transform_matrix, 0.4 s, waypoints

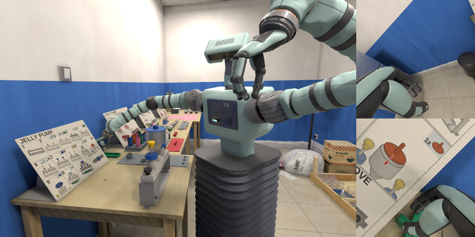R 538 -637 42, 5 5 -100, 75 -66 0, 26, tips 13 20 104, 18 59 105, 3 59 105. L 435 388 447, 1 1 -100, -100 9 -1, 20, tips 12 -23 104, 17 -56 106, 3 -55 105. Base. Camera 743 613 467, -54 -82 -18, -83 55 -2
right matrix: 0.662 0.748 0.046 0.538 0.746 -0.664 0.051 -0.637 0.069 0.001 -0.998 0.042; gripper: 0.026; thumb: 0.013 0.020 0.104; index: 0.018 0.059 0.105; middle: 0.003 0.059 0.105
left matrix: -0.093 -0.996 0.006 0.435 -0.996 0.093 0.006 0.388 -0.007 -0.006 -1.000 0.447; gripper: 0.020; thumb: 0.012 -0.023 0.104; index: 0.017 -0.056 0.106; middle: 0.003 -0.055 0.105
base: 0.000 0.000 0.000

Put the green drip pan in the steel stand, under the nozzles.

right matrix: 0.668 0.742 0.046 0.540 0.741 -0.670 0.050 -0.637 0.068 0.001 -0.998 0.031; gripper: 0.025; thumb: 0.013 0.022 0.104; index: 0.018 0.057 0.105; middle: 0.003 0.058 0.105
left matrix: -0.093 -0.996 0.005 0.435 -0.996 0.093 0.005 0.388 -0.005 -0.005 -1.000 0.447; middle: 0.003 -0.056 0.105
